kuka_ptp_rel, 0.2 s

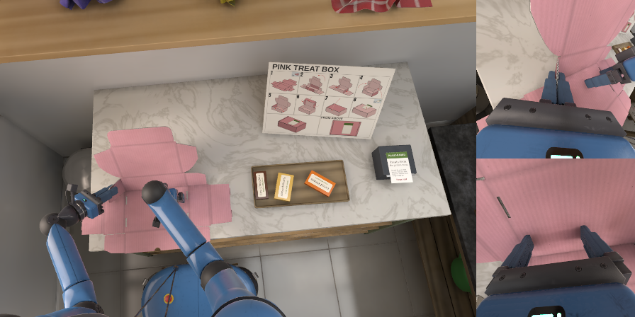R joints -36 12 80 -3 -87 34, 450 38 16, 10 0 -100, -3 100 0, 94. L joints 28 -5 89 59 -74 112, 487 227 60, 59 -62 -52, -56 -77 29, 6. Torso joints 787. Base. Camera 178 -208 1292, 31 -1 -95, -5 -100 0

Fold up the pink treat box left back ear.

R: GRIP(93.6)
L: PTP_REL {A1 4.15, A2 1.47, A3 -7.69, A4 9.75, A5 -3.93, A6 -18.39}
L: GRIP(0.1)
